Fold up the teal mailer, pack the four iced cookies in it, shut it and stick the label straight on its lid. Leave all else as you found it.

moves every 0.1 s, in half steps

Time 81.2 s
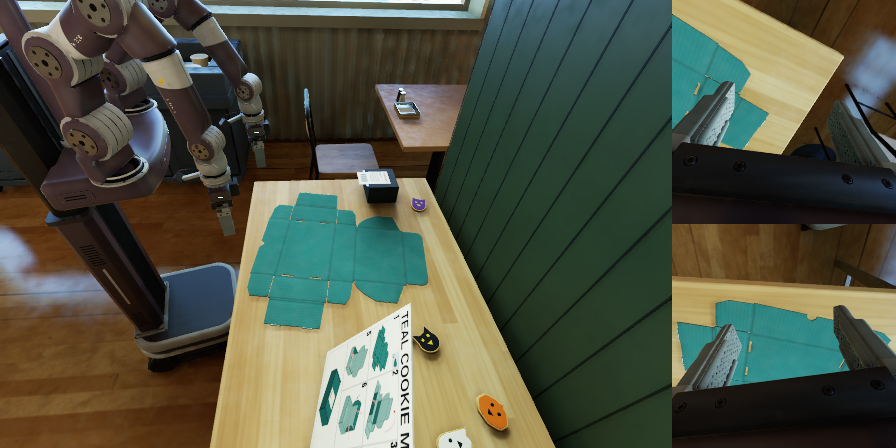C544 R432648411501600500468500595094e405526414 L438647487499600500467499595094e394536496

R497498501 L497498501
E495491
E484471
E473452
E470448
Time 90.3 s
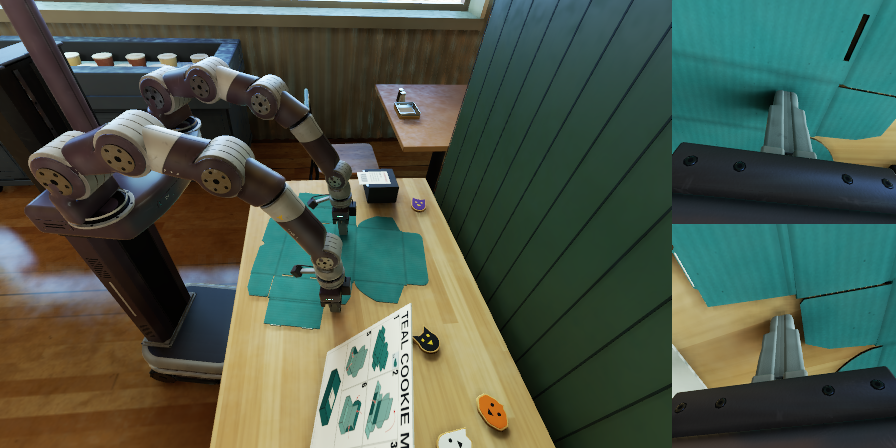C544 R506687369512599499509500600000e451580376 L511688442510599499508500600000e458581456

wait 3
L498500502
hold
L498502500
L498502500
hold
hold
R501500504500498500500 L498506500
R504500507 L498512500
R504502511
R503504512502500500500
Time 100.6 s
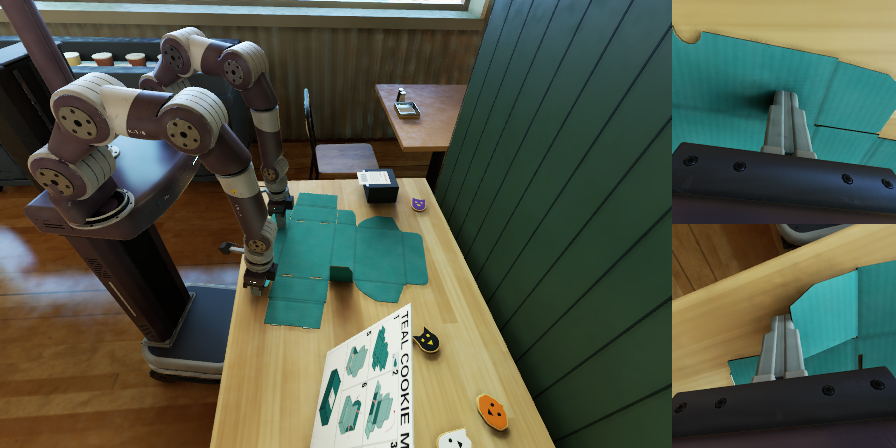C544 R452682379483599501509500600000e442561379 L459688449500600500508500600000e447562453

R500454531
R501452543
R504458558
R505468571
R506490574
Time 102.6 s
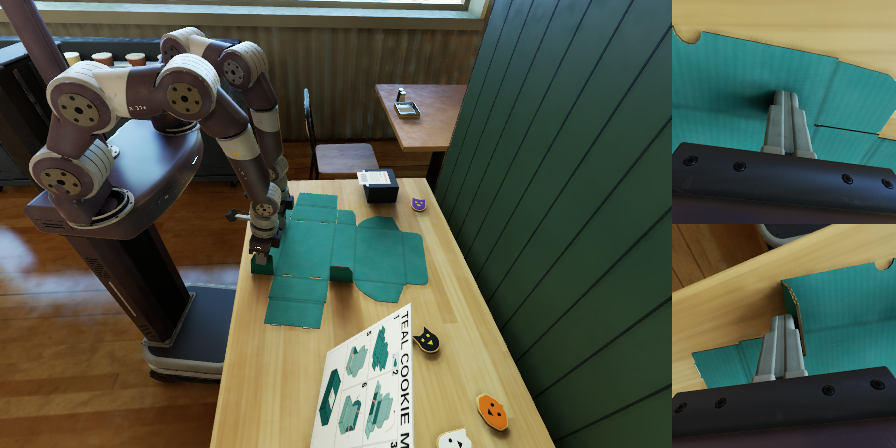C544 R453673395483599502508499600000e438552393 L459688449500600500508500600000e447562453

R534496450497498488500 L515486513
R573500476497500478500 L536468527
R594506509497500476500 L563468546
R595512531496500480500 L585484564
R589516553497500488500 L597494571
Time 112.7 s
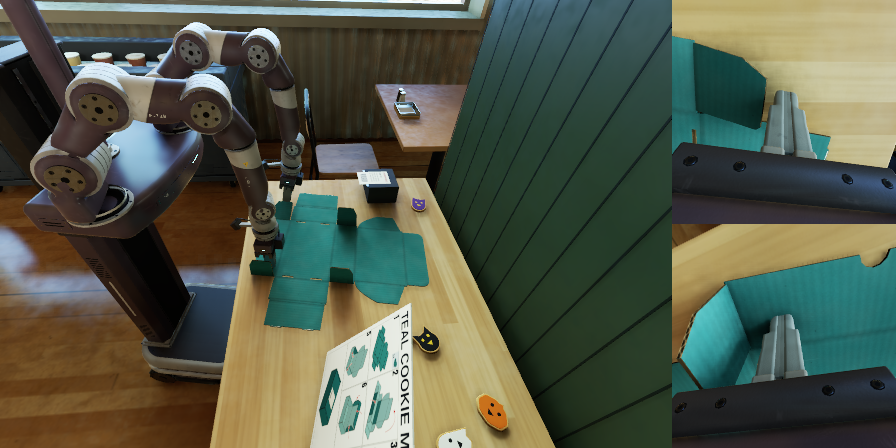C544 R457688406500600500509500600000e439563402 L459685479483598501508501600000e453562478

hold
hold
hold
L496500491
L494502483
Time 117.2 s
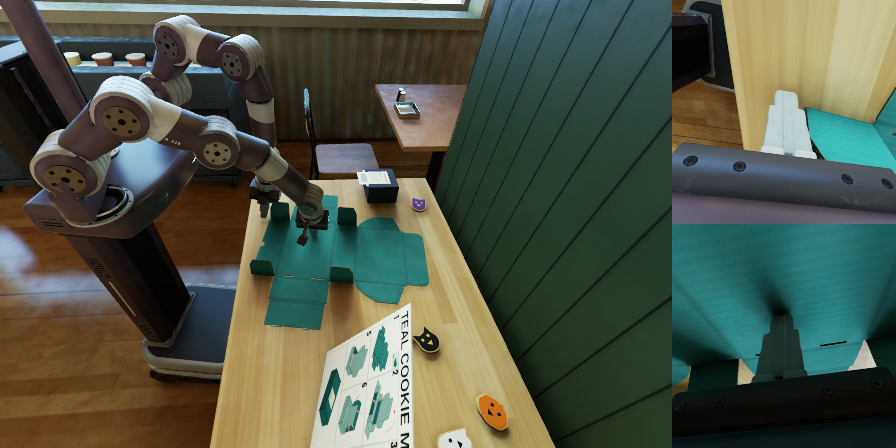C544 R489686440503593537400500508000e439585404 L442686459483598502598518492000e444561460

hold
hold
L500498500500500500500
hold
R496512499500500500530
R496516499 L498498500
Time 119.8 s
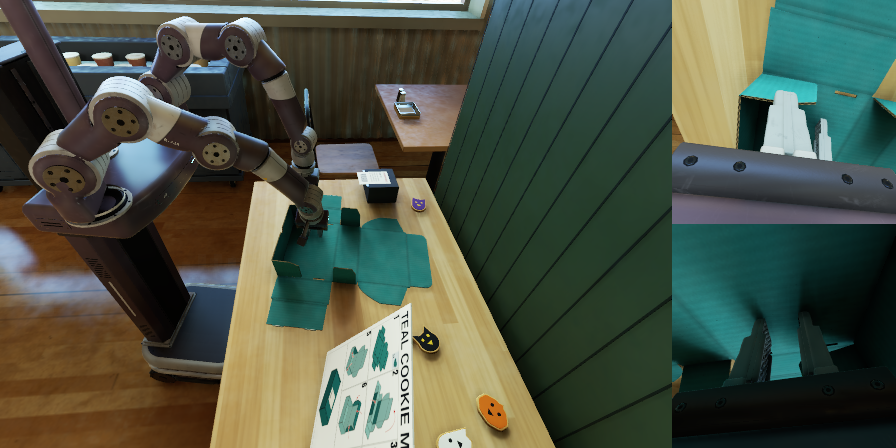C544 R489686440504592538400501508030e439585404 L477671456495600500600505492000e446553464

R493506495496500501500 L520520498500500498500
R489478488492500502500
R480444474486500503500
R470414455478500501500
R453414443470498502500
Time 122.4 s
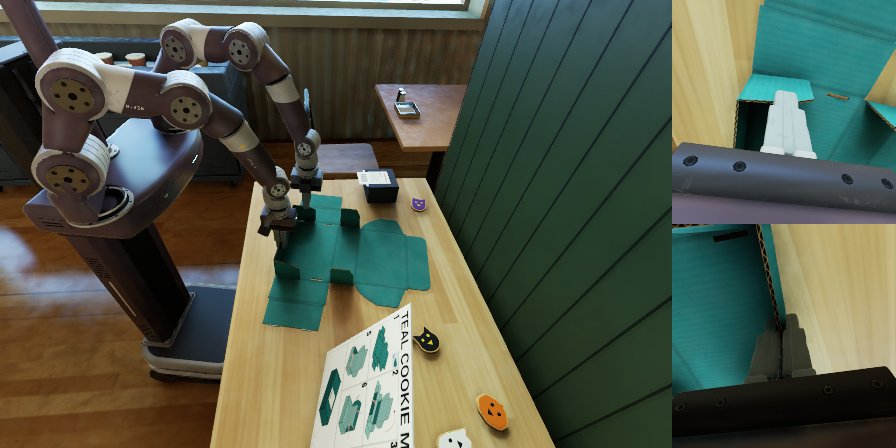C544 R465678418500600500401500511007e429563404 L479672456495600500600505492000e448555464

R505500503 L533464503499502484500
L564452501497504476500
L591466497498502474500
R500500500500500500500 L612484490499500476500
L620494489497500476500
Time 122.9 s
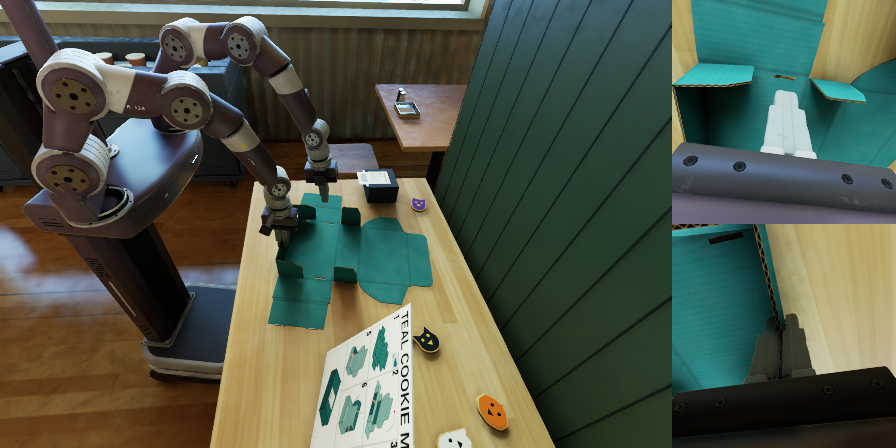C544 R466678418500600500400500510007e429563405 L499664456514599499599486491000e448553465

L622496486497500474500
L622498486498500474500
L614506486499500478500
L601522486498500482500
L579542485
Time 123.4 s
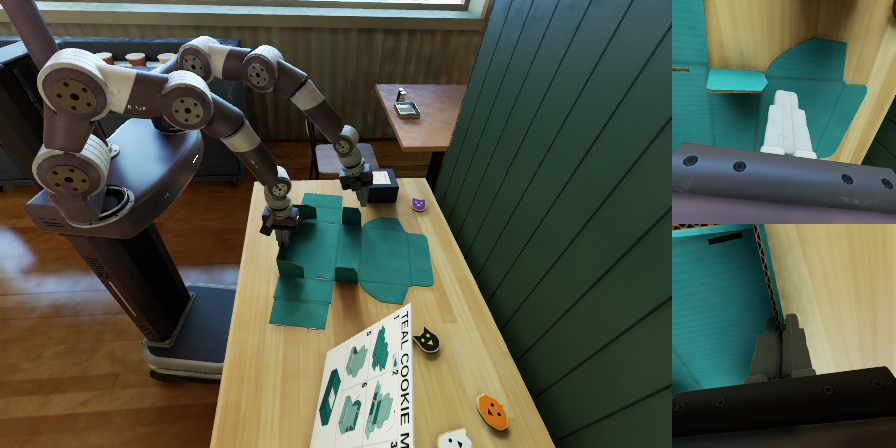C544 R466678418501600500400501510007e429563405 L530666453532595497594468491000e457569464

L550564487500500498500
L524574489501500506500
L512574489500500508500
L504554491499502506500
L499528494
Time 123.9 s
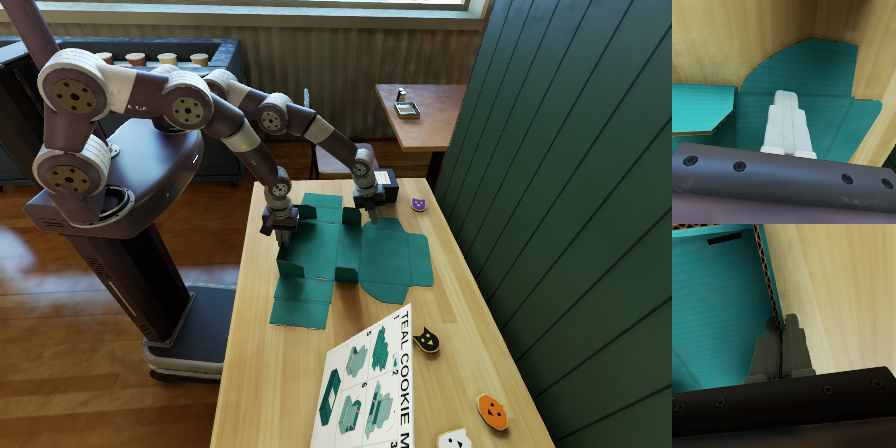C544 R466678418500600500400500510007e429563405 L538682450528596497596472491000e460597463

hold
L496500499
hold
L500498502500500500540
L506496507500498500540
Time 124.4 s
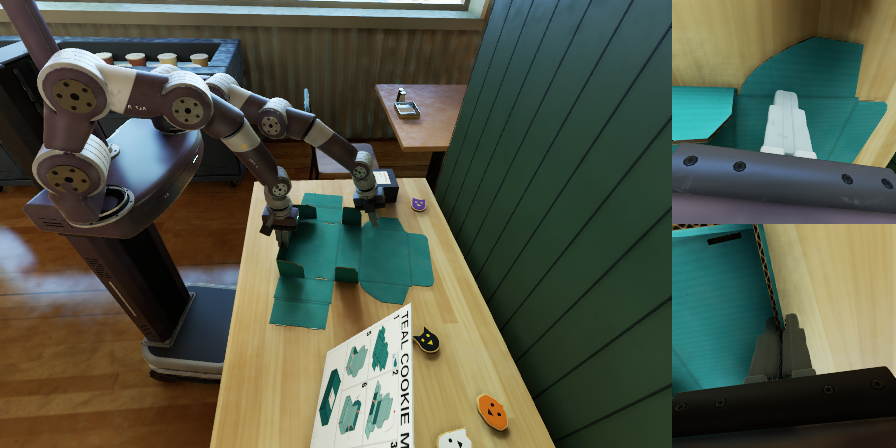C544 R466678418501600500400501510007e429563405 L538684450527596497596472491010e460599463

L506496507500498500540
L501500504500500500517
L490492502500500502500
L476474503501500504500
L468460503501500506500
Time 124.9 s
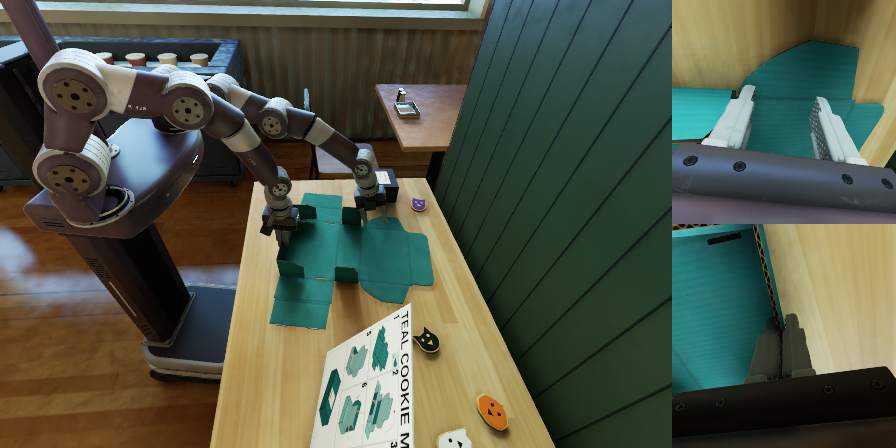C544 R466678418500600500400500509007e429563405 L538682451526596497596474491056e461596464

L466454503501500506500
L464456504502500508500
L460460503
L456466503501500506500
L448470505500500508500
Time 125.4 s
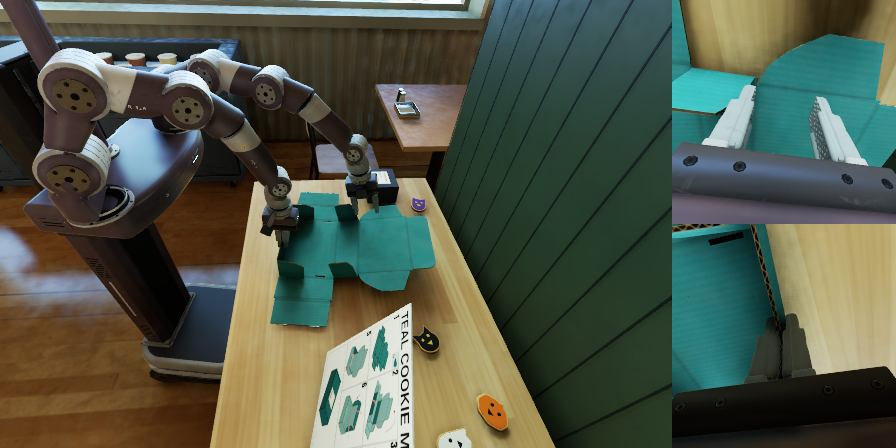C544 R466678418500600500400500508007e429563405 L530672452523597498597477491056e459576464

L442476504500500508500
L438484505502500508500
L438492505502500510500
L438500505500500510500
L424510506501500514500
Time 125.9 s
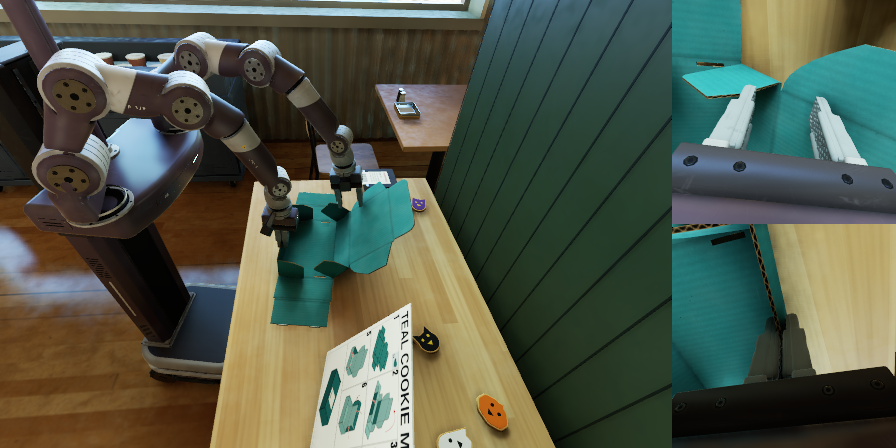C544 R466678418499600500400499507007e429563405 L515667453518598498598482491055e454563464

L402522509502500520500
L402528509503500524500
L424520508502500520500
L448510505501500514500
L456512505501500512500
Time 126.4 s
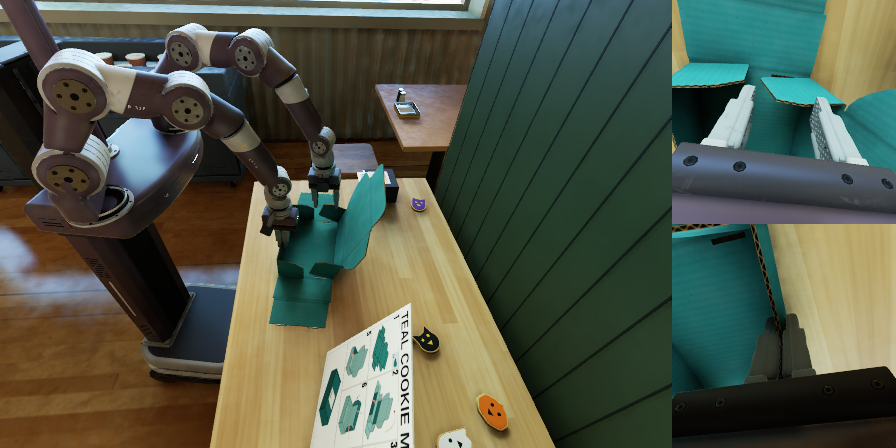C544 R466678418500600500400500508007e429563405 L496670455505600499599495490057e450558464

L462518504500500510500
L462524506
L471524506
hold
hold
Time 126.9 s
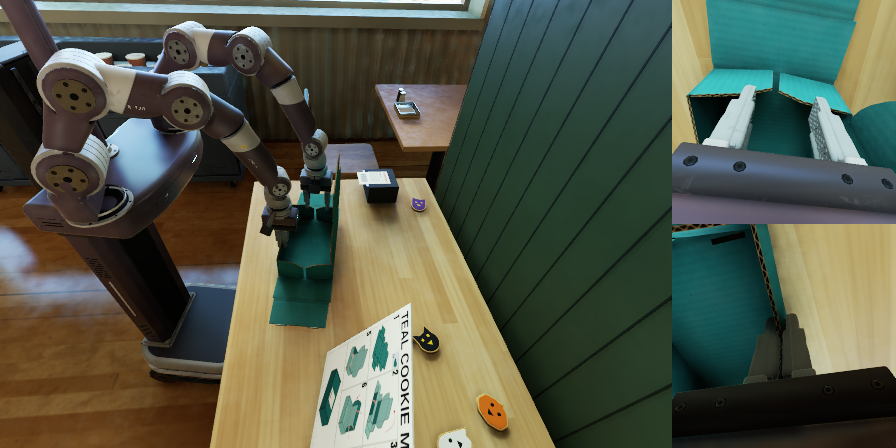C544 R466678418500600500400500508007e429563405 L489672456502600499599498490055e449557464

hold
R498498500500500500500
hold
hold
hold
R500498500500502500540 L488516503500498502500
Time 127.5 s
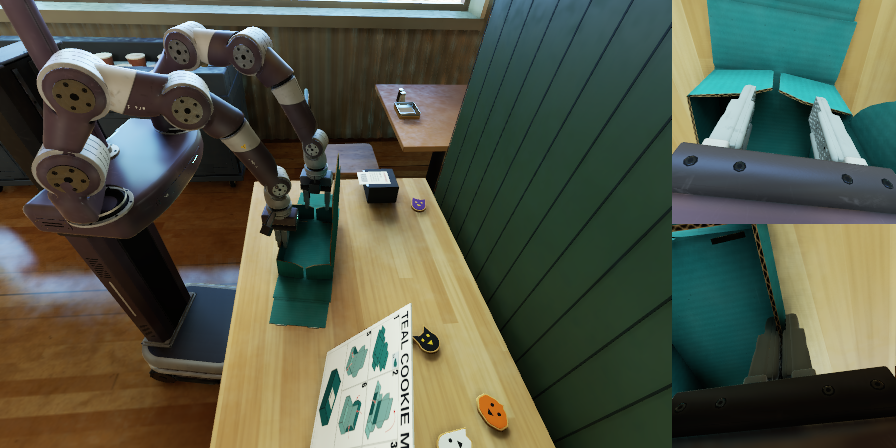C544 R466678418500600500400500507006e429563405 L489672456501600499599499490055e449557464

R500498500500502500540
R500500500500502500540
R498500500500500500529
hold
R498498500
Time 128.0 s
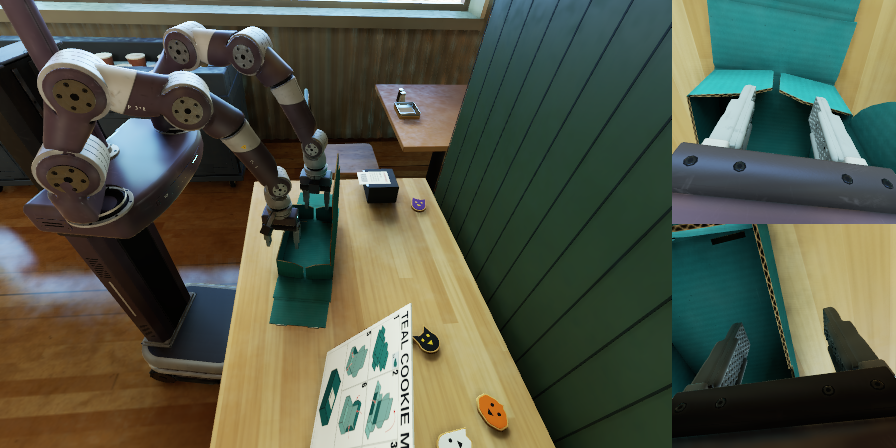C544 R466678418500600500400500508075e429563405 L488672456501600500600499490055e449557464

R500486500500502500500
R500456500500504498500
R503432493500508498500
R505428474500518500500
R511440447500532502500
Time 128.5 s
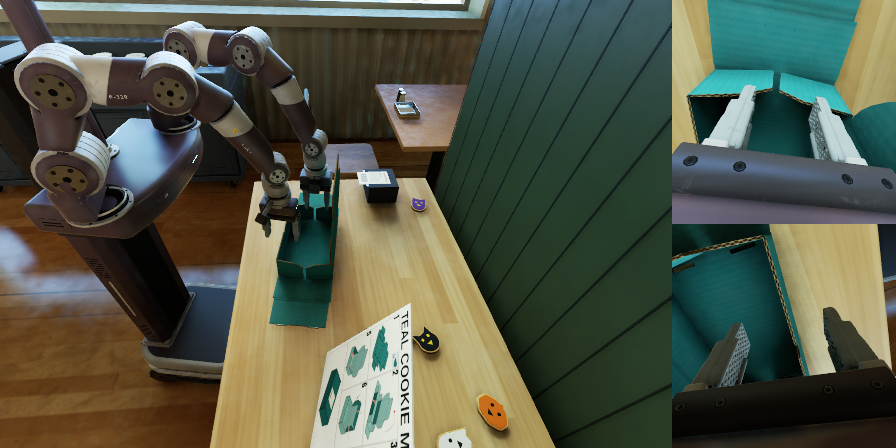C544 R467664414501600500402501518075e426554402 L488672456501600500600499490055e449557464

R518462412498552502500
R524480391498568500500
R524488382498574500500
R522494381498572500500
R522508381498570500500
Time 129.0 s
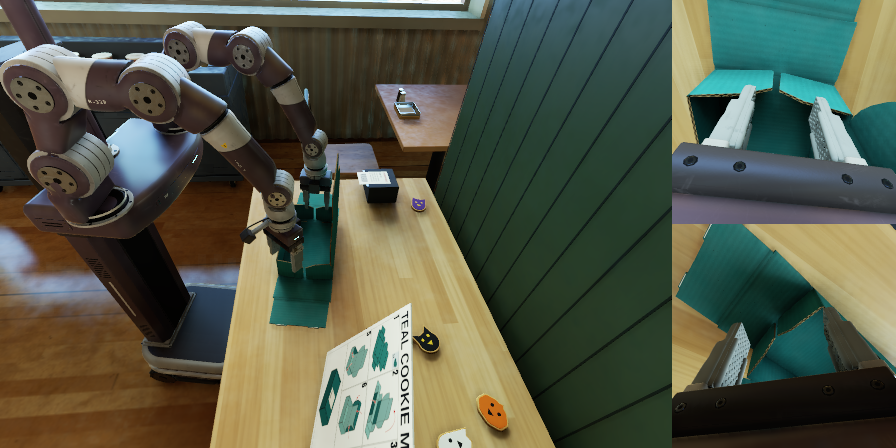C544 R472660388500600501425500566075e427551387 L488672456501600500600499490055e449557464

R520522383498568500500
R521534387498566500500
R519544388498564498500
R519548388498564498500
R516550394498562498500
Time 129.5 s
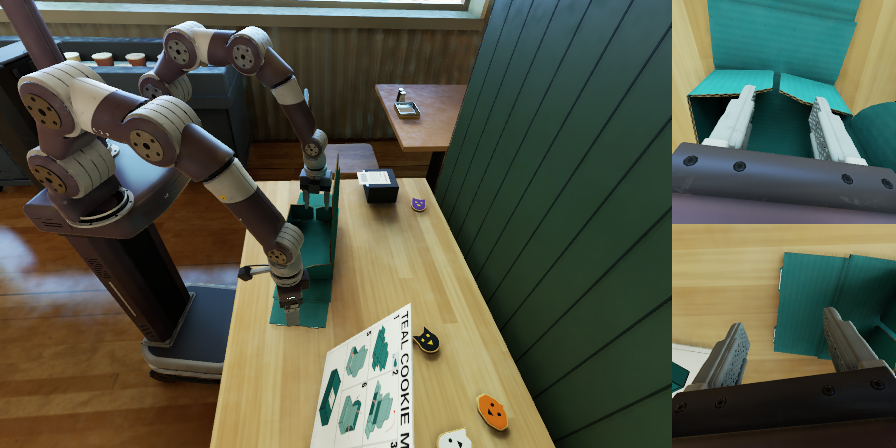C544 R479671355500600501482499598075e434561369 L488672456501600500600499491055e449557464

R514554405498554498500
R511560428498542498500
R506564460498524498500
R501556487
R498532500
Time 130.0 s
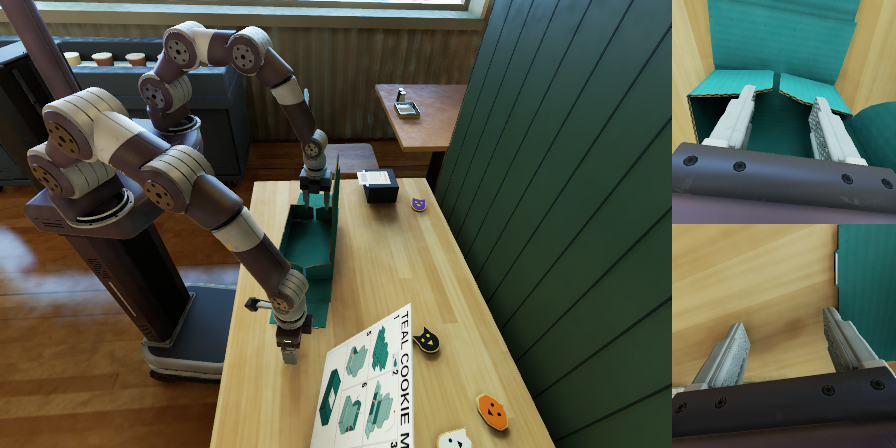C544 R481686343500600501507499600075e438576360 L488672456501600500600499491055e449557464

hold
hold
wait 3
R500498502
hold
hold
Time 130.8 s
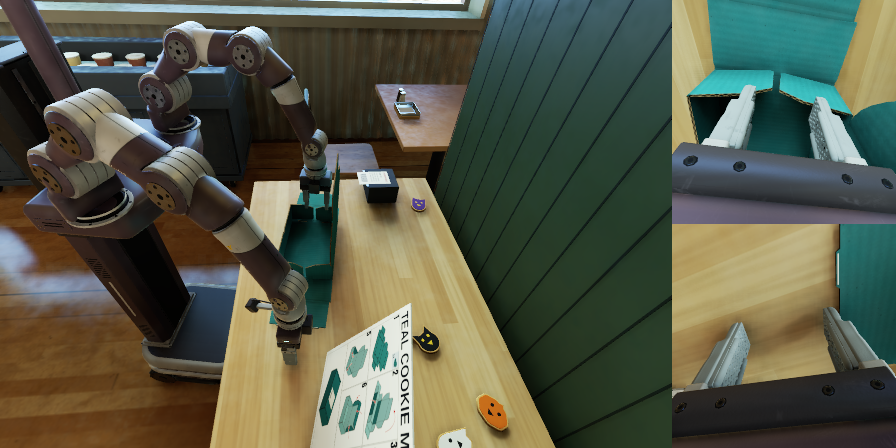C544 R481686343501600500507500600075e438577360 L488672456501600500600499491055e449557464

R499504504
R499510506
R500508508
R500504510
R501500512
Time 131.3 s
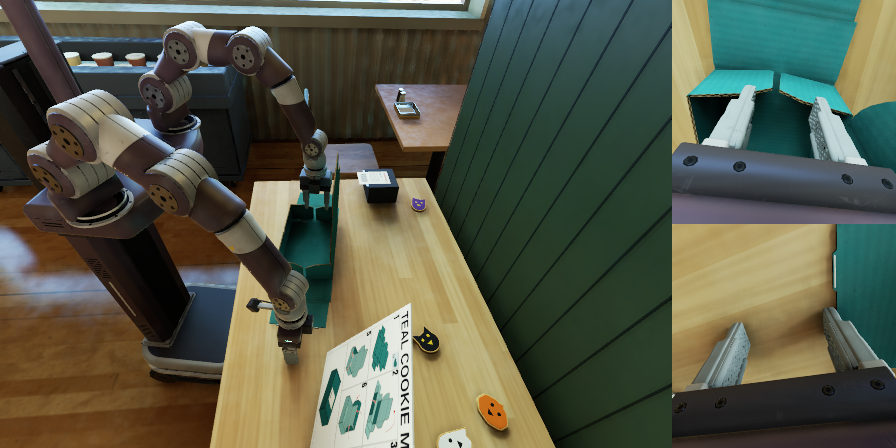C544 R481688344501600500506500600075e439578360 L488672456501600500600499491055e449557464

R499500515
R499494513
R499486513
R501476512
R501470512 L495516503
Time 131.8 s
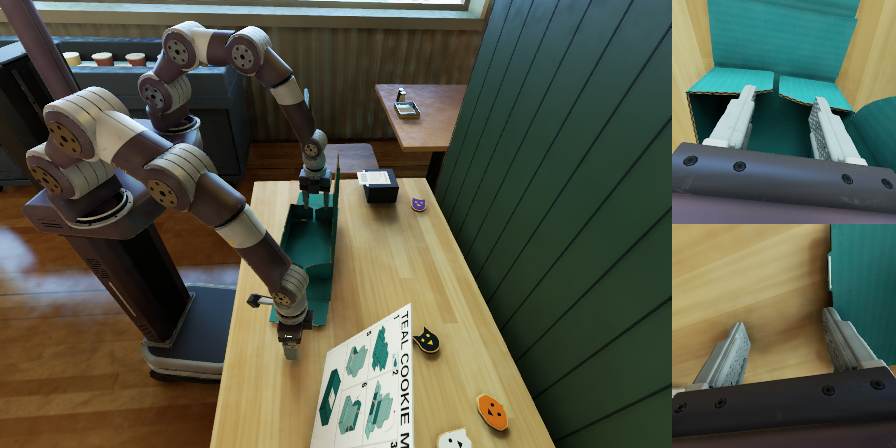C544 R481685345501600499507501600074e438576362 L488672456501600500600499491055e449557464

R499468516e492478510
R498466521e490478512
R499468523
R499472525
R500480520
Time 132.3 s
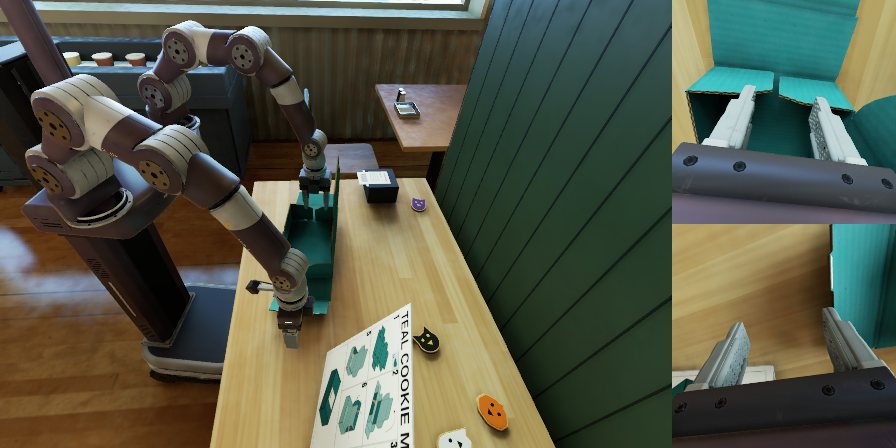C544 R482677349501600499507500600074e436569365 L488672456501600500600499491055e449557464

R499492515
R497504497
R496514480500500502500
R497526474
R497534478
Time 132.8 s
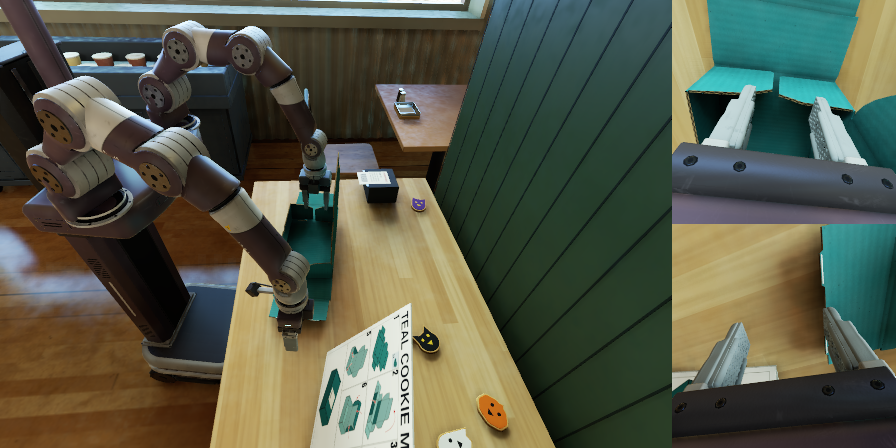C544 R481679346500600500506500600075e437571363 L488672456501600500600499491055e449557464

R497542488
R500544498
R500524508
R501496514
R500468518
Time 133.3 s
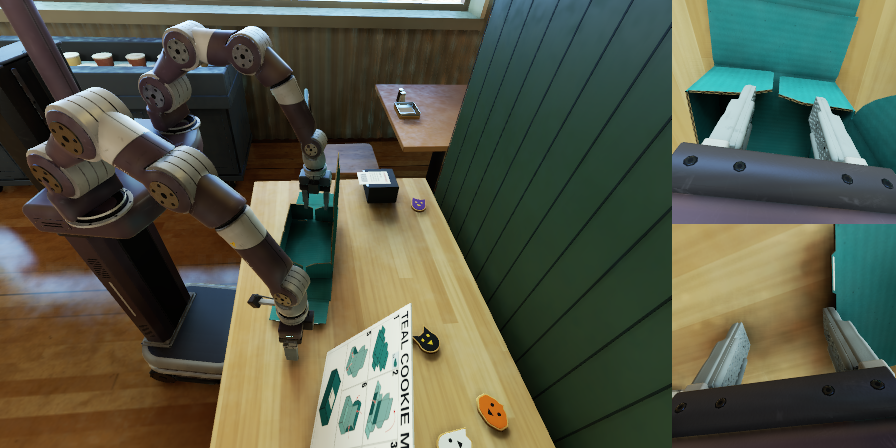C544 R481686346500600500506500600075e438577362 L488672456501600500600499491055e449557464

R501448522
R500436531
R501430541502500500500
R503432551506500501500
R503438561512500499500
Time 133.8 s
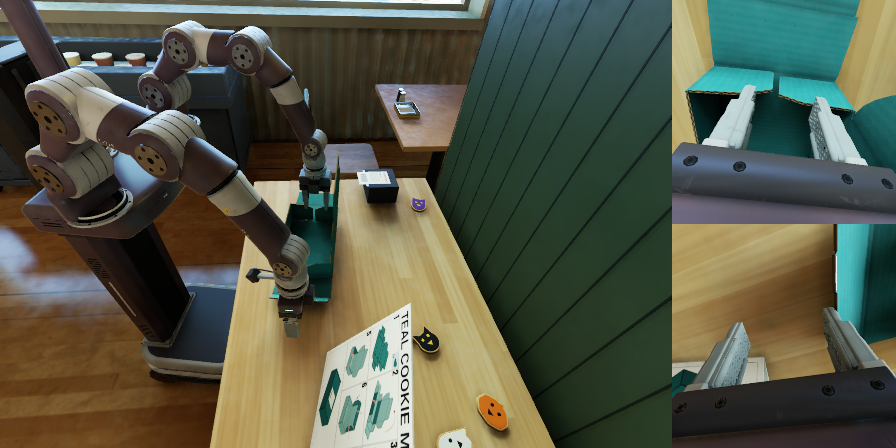C544 R482670354500600501506499600075e435564367 L488672456501600500600499491055e449557464

R502448569520500500500
R504458575529500500500
R503472581536502498500
R504484585545502499500
R503494589549500498500
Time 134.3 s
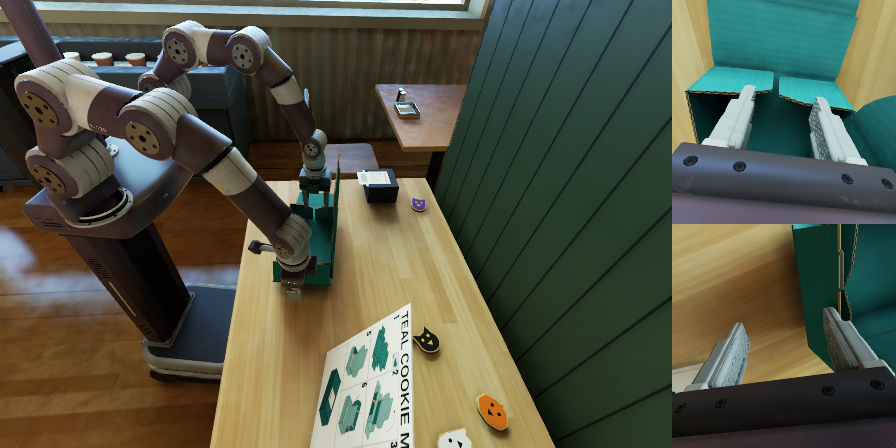C544 R483661374502596528506472596075e434558370 L488672456501600500600499491055e449557464

R504502593549500498500
R503510591544500497500
R504522585538500498500e523540503 Le504514499
R501538563526500498500e528542504
R500546539512500499500e523542503
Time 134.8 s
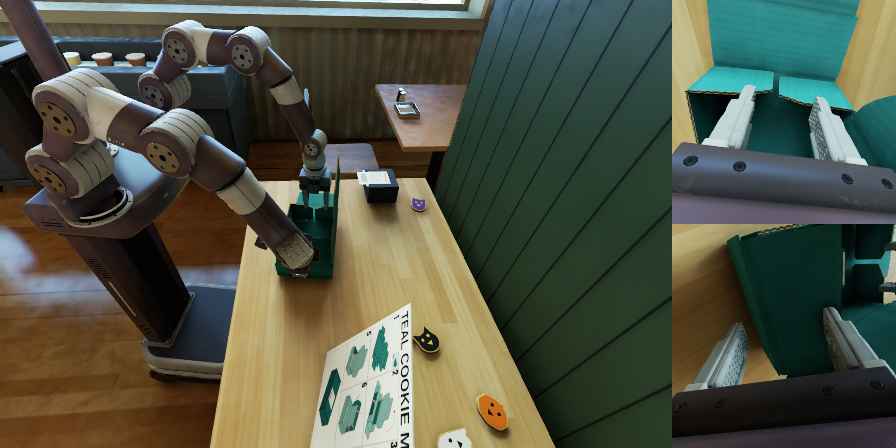C544 R484665395504580560505440580075e438567370 L488672456501600500600499491055e449557464

R497534517
R497514505500500500500
hold
hold
R498502498498500500470
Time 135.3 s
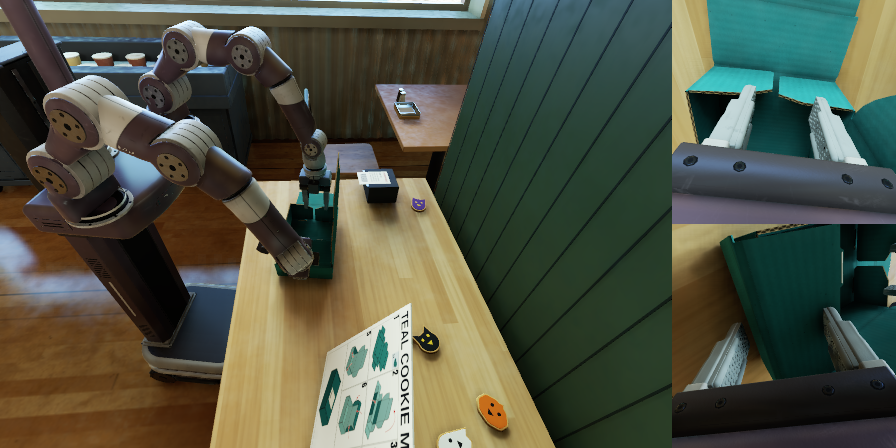C544 R484669397504579562505438578075e439571370 L488672456501600500600499491055e449557464

R497504497498498500500
R497506503494498499500
R498504511485500497500
R501510512466500493500
R502514510447502491500
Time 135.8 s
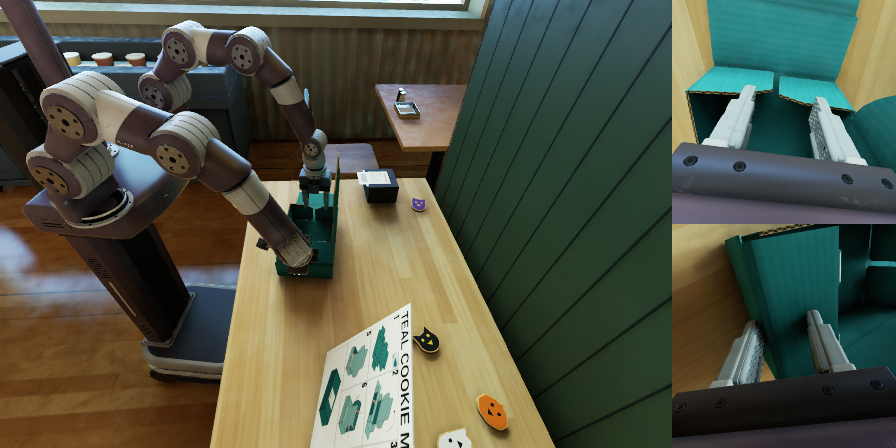C544 R484671398506585552503448585046e439567375 L488672456501600500600499491055e449557464

R504518507440504486500
R507520505443504482500
R509518502459504482500
R509514502476502485500
R506512499485502489500
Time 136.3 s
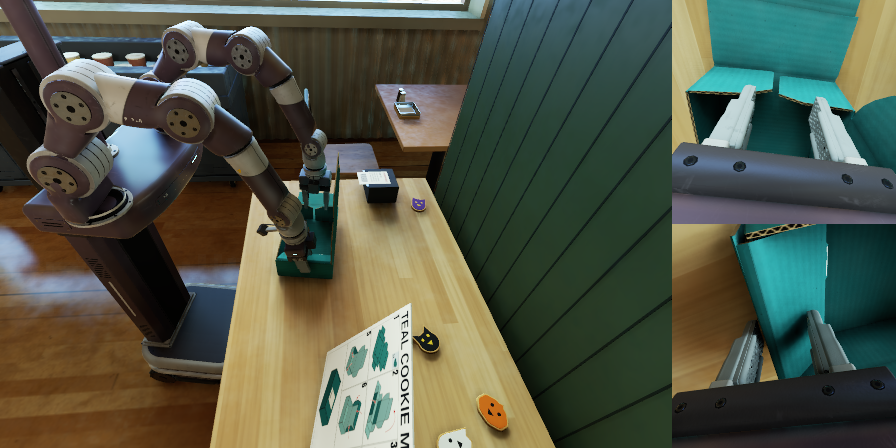C544 R485675399520597513503486599046e438561389 L488672456501600500600499491055e449557464

R504510499487502488500
R508508500487502488500
R508508500487502488500
R504512499488504484500
R504518499489504478500
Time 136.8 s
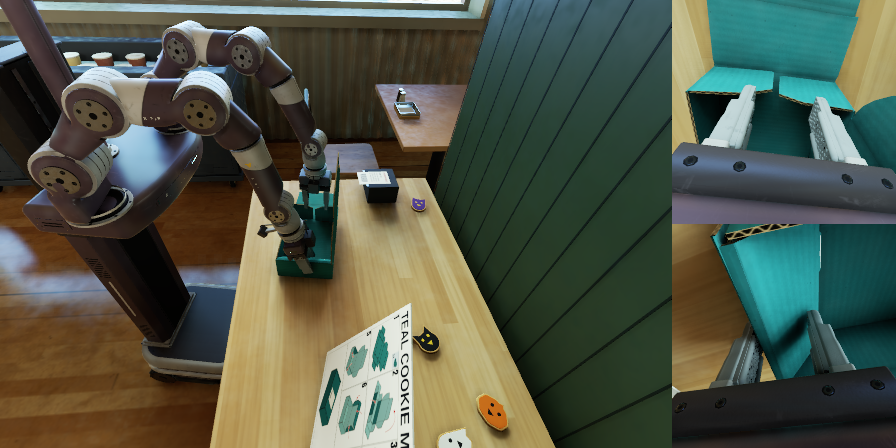C544 R487678399531595503504495600046e443559394 L488672456501600500600499491055e449557464

R503518495489502478500
R502510498495500485500
R500504498
hold
hold
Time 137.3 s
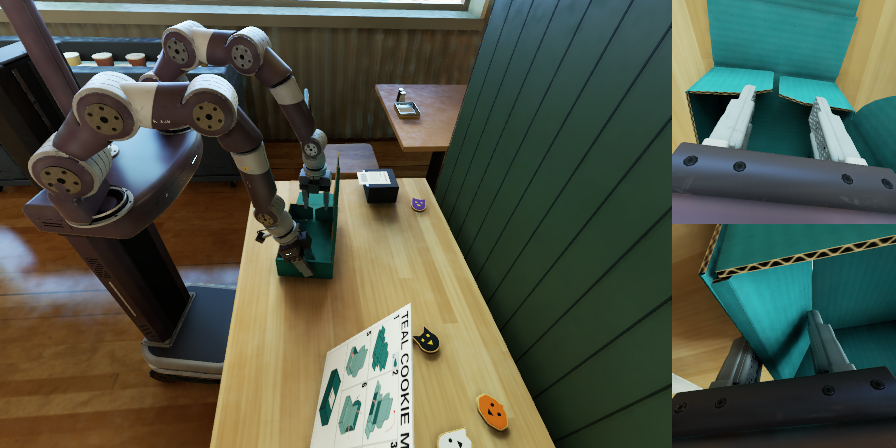C544 R488680399541591498505500600046e444562397 L488672456501600500600499491055e449557464

R502502489498502492463
R503504483499500486500
R502506481500500490500
R500512482
R499524488
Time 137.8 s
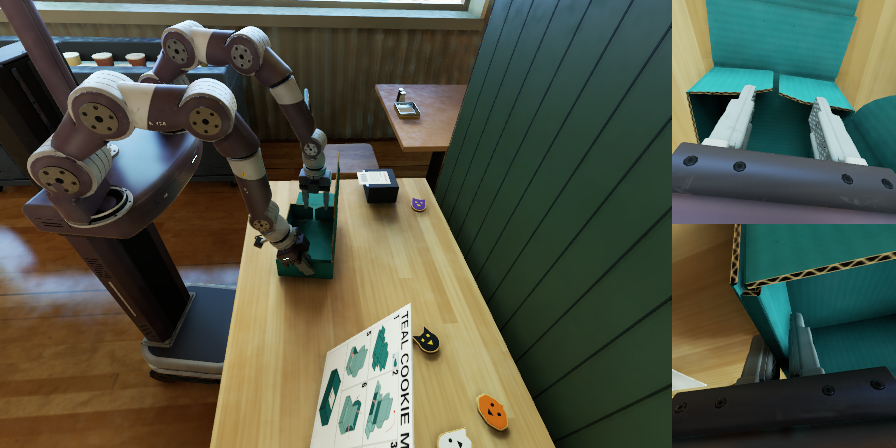C544 R488680396547588500505497600015e444563394 L488672456502600500600498491055e449557464

R498532490
R498534490
hold
R498530490
hold
R498536490
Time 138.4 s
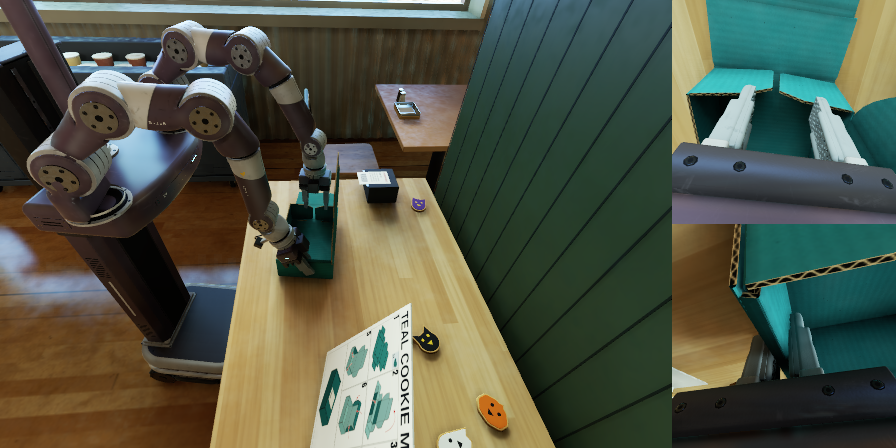C544 R488680396547588499505498600015e444563394 L488672457502600499600498491056e449558464

R498544490
R498550490
R505504497500500500500 L505502497500500500500
hold
L505504497500500500500
